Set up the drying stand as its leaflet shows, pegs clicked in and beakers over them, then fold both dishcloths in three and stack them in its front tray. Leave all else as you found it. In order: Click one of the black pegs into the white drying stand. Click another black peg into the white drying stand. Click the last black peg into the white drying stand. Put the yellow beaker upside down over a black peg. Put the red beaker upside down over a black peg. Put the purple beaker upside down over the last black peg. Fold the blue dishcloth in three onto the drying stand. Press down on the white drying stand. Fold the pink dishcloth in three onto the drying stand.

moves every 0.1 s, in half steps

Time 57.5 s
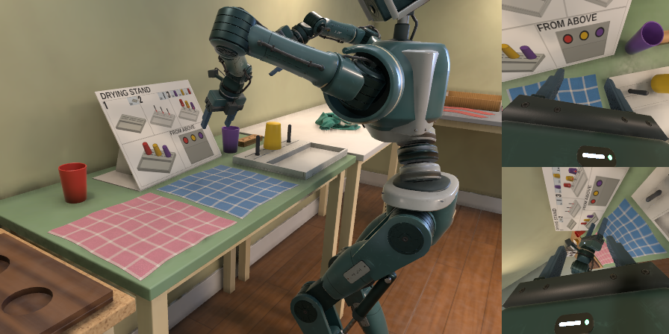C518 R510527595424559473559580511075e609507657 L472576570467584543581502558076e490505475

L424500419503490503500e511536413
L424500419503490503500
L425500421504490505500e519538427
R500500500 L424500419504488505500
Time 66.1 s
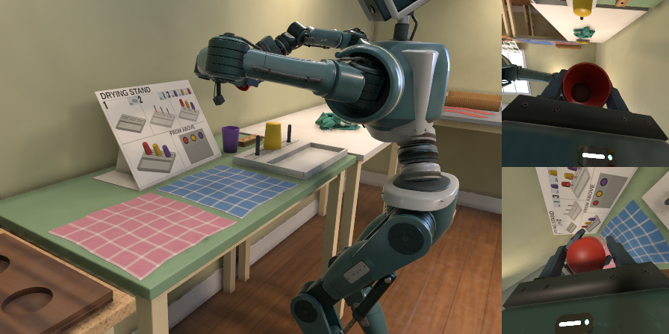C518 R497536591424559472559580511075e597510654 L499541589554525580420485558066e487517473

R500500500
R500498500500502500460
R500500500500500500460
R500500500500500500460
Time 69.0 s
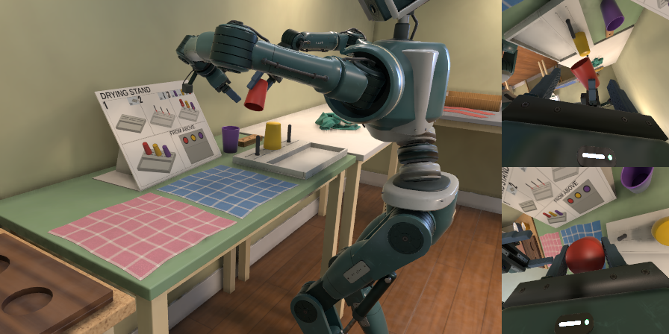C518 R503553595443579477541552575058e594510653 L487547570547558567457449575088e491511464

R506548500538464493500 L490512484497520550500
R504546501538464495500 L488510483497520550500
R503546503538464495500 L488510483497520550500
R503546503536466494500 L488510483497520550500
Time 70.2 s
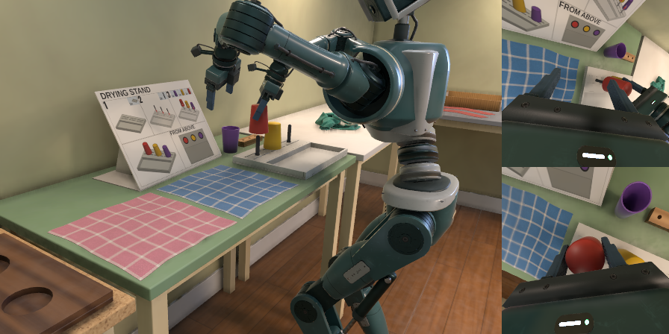C518 R504572596457590499497500600058e583509647 L478554560487584552555462575088e497501457

L486504486497520550500e509504478
L487504488499520549500e505520477
L487504488497520546500e503524478
L490502489497516539500
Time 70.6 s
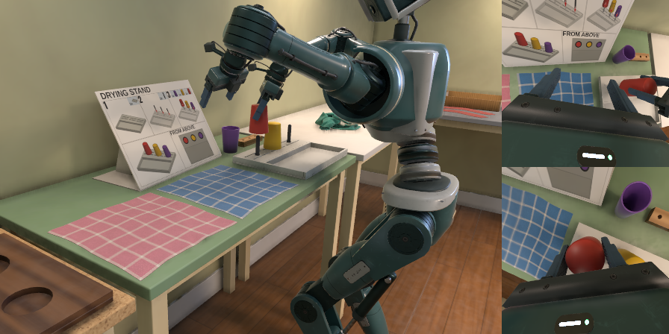C518 R504572596457590499497500600058e583509647 L476554557468577554573484566088e499504452

L493502492498512530500
L495500498500506519500
L497502499500502506500
hold
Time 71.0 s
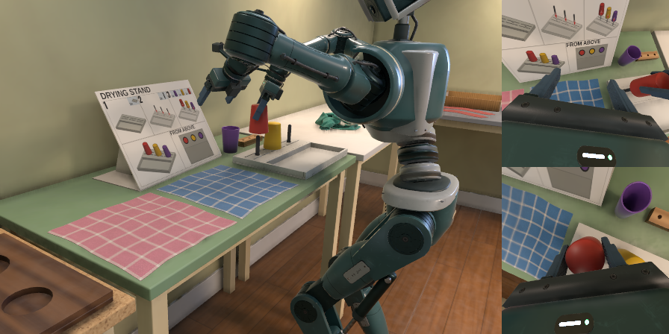C518 R504572596457590499497500600058e583509647 L474554556457570557580500560088e499506450

hold
L500500500500500500500
R499510498
R499528498
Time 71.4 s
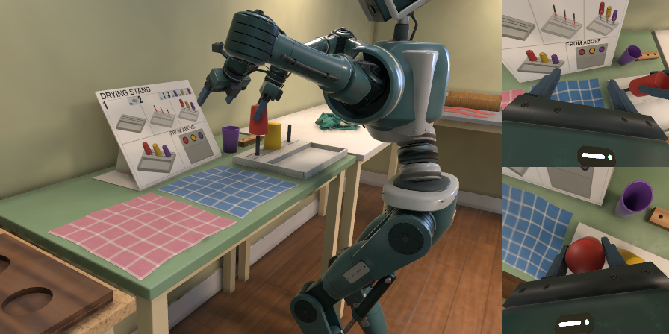C518 R504574596457590499497500600058e583509647 L474555556457571557580500560088e499506450

R497548499
R498562501
R500564500
R500556500
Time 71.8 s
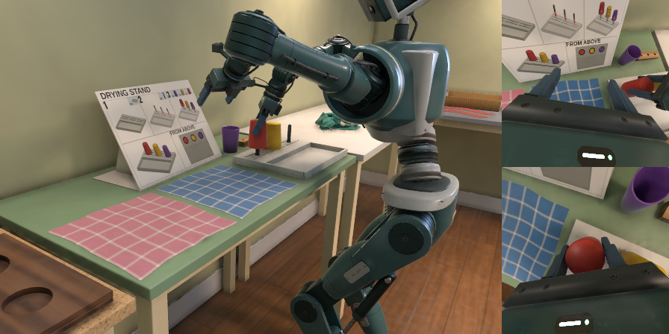C518 R504586595457590498497500600058e580516647 L474555556458571557580500560088e499506450

R500540500
R500528500
R500518500500500500518e494500496
Re497496497
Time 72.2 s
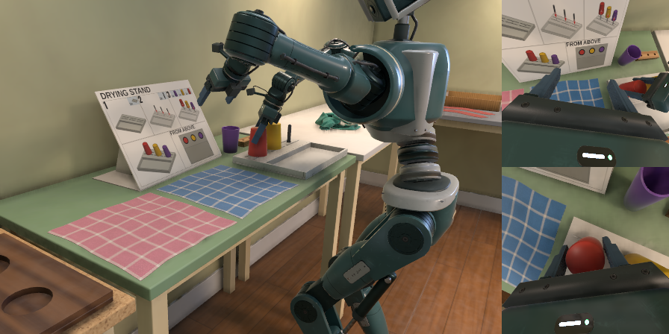C518 R504592595457590498497500600066e579519646 L474555556457571557580500560088e499506450

hold
L500500500
hold
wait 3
R500474500
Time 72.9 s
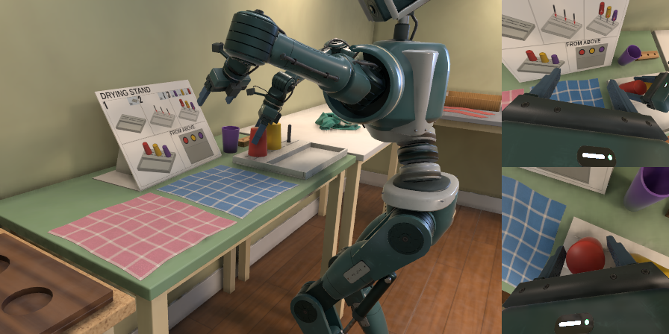C518 R504592595457590498497500600076e579519646 L474555556458571557580500560088e499506450

R500446500
R502422499496504499500
R504410499490510501500
R506418498478522504500
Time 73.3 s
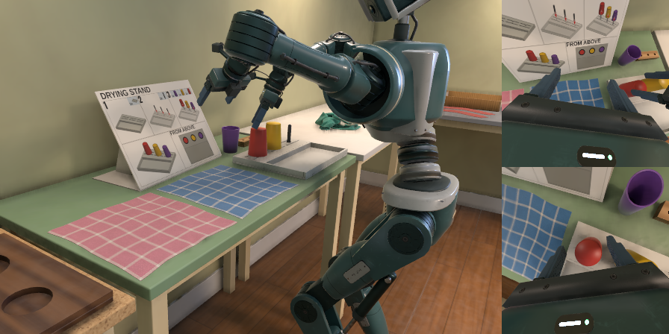C518 R504576595457590497500504600076e583512647 L474555556458571557580500560088e499506450

R508434497468530505500
R506442498462534505500e539492520
R505442496462536505500 L501500504
R507442495462536505500 L506508521500504500500
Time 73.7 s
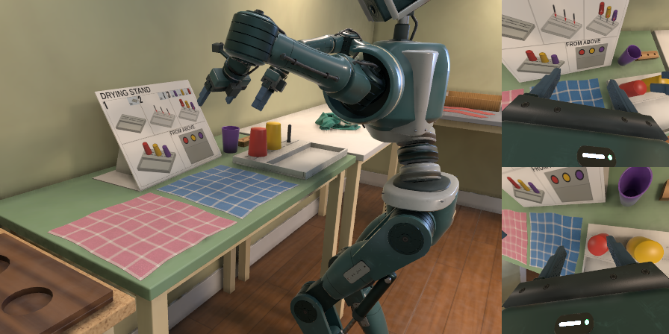C518 R506564595452587486521527594076e591510651 L474555556458571557580500560088e499506450

R508442497462536507500 L509516543500506500500
R506442500462536505500 L514524567500510500500
R506442500462536505500 L517528583500512500500e471480585
R506442500464534506500 L520532591500514500500e472484595
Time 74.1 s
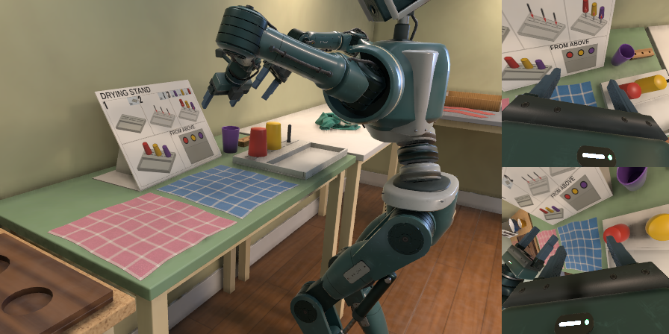C518 R507550594442578476545555570076e599510655 L477559569462571559584500555088e494503464

R506440500464534506500 L521534594500514500500e476494598
R506442500462536505500 L521534594500514500500e481502594
R506442500462536505500 L521532594500514500500e485510595
R505444502464534506500 L521532594503514501500e491516593
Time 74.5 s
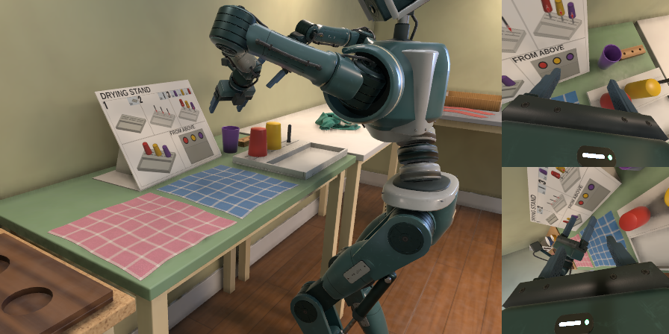C518 R509539594433569472556572542076e605508657 L481566587467571562588500547088e489503485

R504448501468530505500 L519534593503514501500
R504460501473524503500 L516538592500514500500
R503470501482518504500 L515540588500514500500
R501486502 L507546580500512500500e507530574
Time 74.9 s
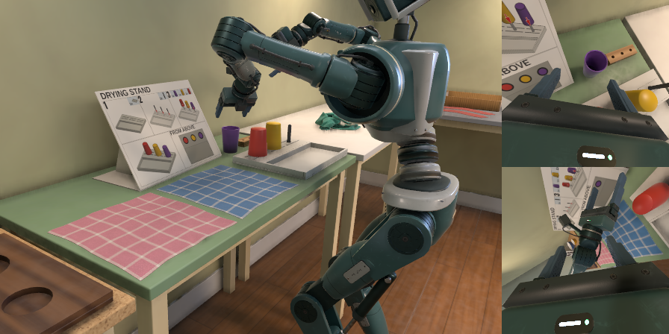C518 R510528595424559473559580512076e609507657 L485575609475571565593500536088e489509504

R500496500498502501500 L501550568503512501500e508534565
L495544546501510502500
L493534528500506500500
L494516513
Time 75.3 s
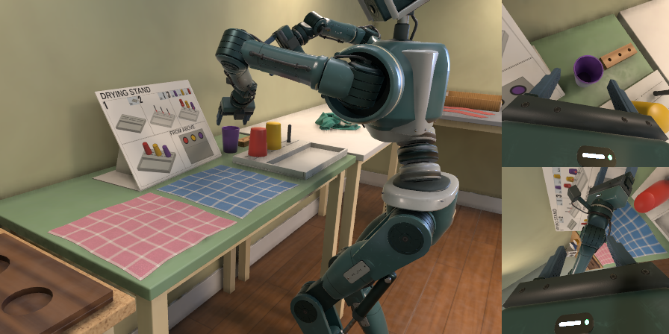C518 R510527595424559473559580510076e609507657 L485584621479571567596500530088e491515515

R500500500 L497506503
L498500501
hold
L499502503
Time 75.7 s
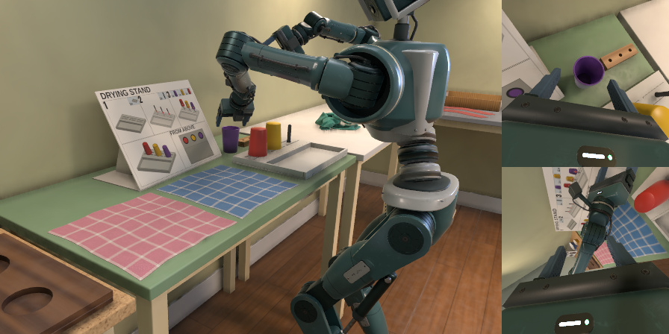C518 R510527595424559473559580511076e609507657 L484585621479571568596500530088e491515516

L500518513
L501536527
L495548540
L489550546
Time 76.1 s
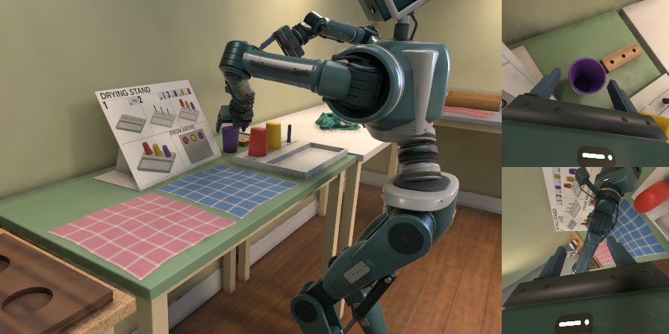C518 R510527595424559473559580511076e609507657 L484592627479571568596500529088e492521522

L489544540e520532544
L491530529
L495516515
hold
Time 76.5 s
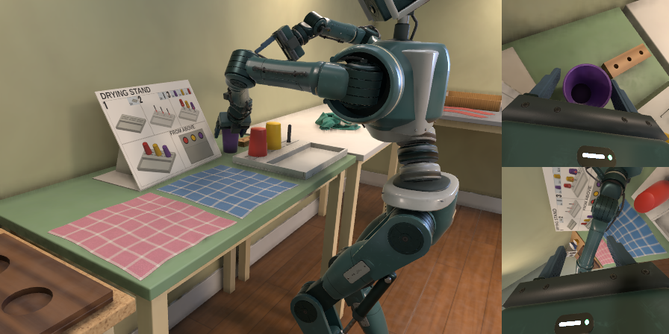C518 R510527595424559473559580511076e609507657 L482599633479571568596500529088e495527529

hold
L500498500500500500460
L500498500500500500460
L498500501500500500460
L500500500500500500460
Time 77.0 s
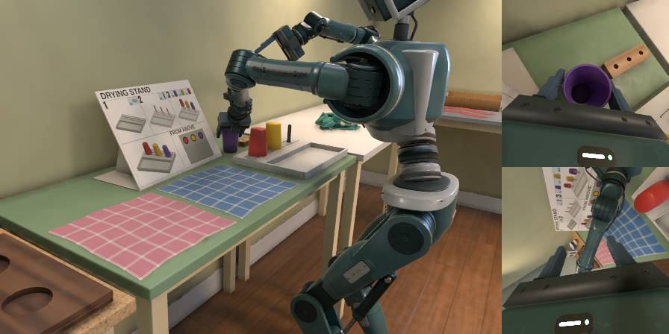C518 R510527595424559473559580511076e609507657 L482599633479571568596500529069e495527529

L500500500500500500460
L500500500500500500490
L500500500500500500490
L500500500500500500490
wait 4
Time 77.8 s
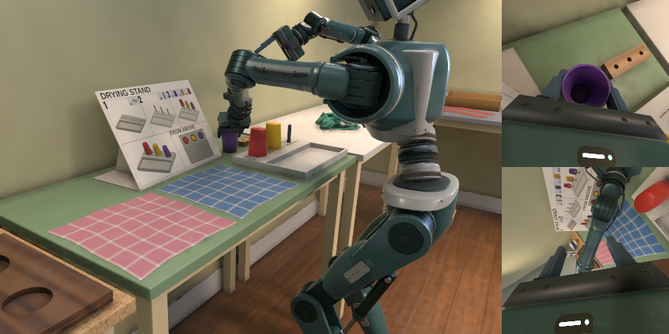C518 R510527595424559473559580511076e609507657 L482599633479571568596500529066e495527529

L499474498
L500446494500498494500
L501432480496490478500
L504436464495482462500
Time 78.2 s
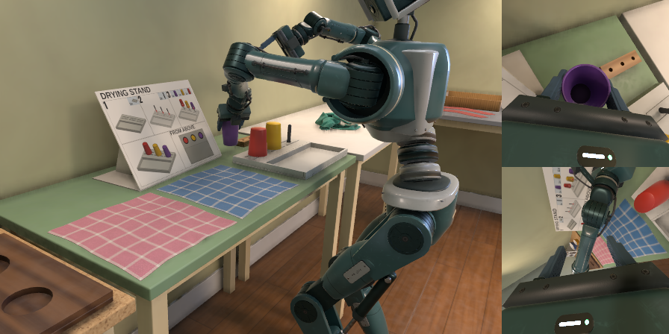C518 R510527595424559473558580511076e609507657 L482590631482573566594493533066e494521525

L506442457494478453500
L508448457495476451500
L508450457494476449500
L508450457493476450500
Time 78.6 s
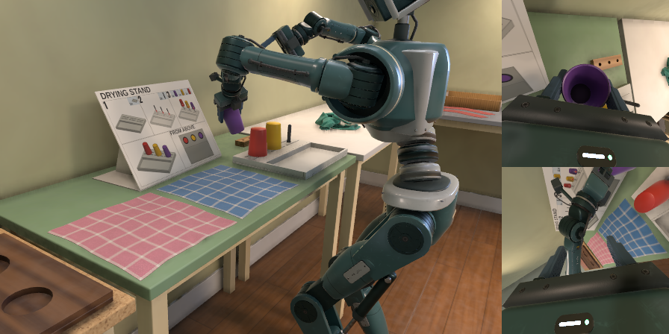C518 R510527595424559473558580511076e609507657 L484577622498579562579463549066e490518515

L508450457493478450500
L508450457495478451500
L507452455494476449500
L507454453493476450500
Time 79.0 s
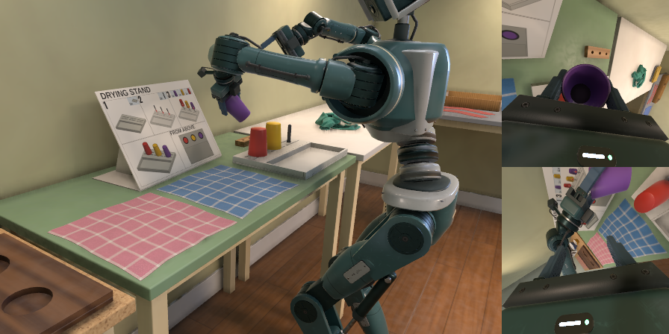C518 R510527595424559473558580511076e609507657 L486568614515579559555443561066e487517506

L507458453493476450500
L507460453494476449500
L508462450494476449500
L506466447493478451500
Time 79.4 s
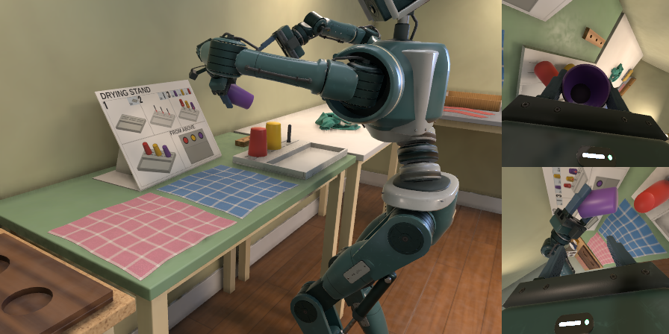C518 R510527595424559473559580511076e609507657 L487557602535571561514432572066e486518496

L506470445493478451500e497506444
L507474442495478451500e499506439
L507476442495476451500
L507480442495476451500
